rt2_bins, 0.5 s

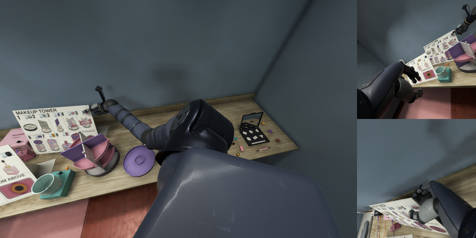R 756 -411 234, 84 50 -22, 34 -79 -51, 34, tips 15 22 124, 24 72 125, 6 71 125, -10 40 66, -21 39 59. L 510 200 361, 37 -21 -90, -78 46 -43, 22, tips 15 -29 124, 24 -65 125, 6 -65 125, -10 -41 66, -21 -39 60. Base. Head -73 50. Camera 72 -74 759, 18 -62 -76, -96 -29 0

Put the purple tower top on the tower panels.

0 128 128 128 128 128 128 211 128 131 128 128 123 128 128 124 128 128 128 128 128 128 128 128 128 128 128 128 128 198 128 128 128 128 128 128 128 128 128 128 128 128 128 128 128 128 128 128 128 128
